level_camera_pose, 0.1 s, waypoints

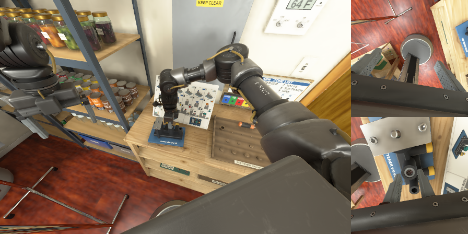R -28 546 434, 0 100 0, 15 0 99, 32. L -316 280 217, -7 99 -13, 82 13 56, 110. Head -20 48. Camera 1511, 0 74 67, 100 0 0
R493636359500600500515500599032 L421570304493599487582513556110 E500500

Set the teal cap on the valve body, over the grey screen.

R498631359500600500515500599032 E502500
